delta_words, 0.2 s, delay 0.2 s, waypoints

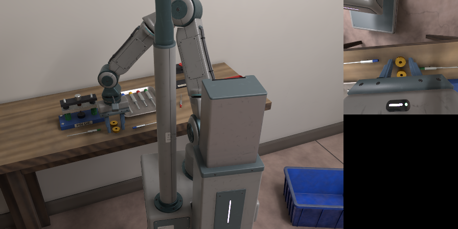R -226 787 1092, 0 100 0, -93 0 -36, 44. Base. Camera 808, -1 56 83, 100 1 0

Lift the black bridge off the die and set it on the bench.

R up 79 away 1 tipaway 0 open 1 B500500500
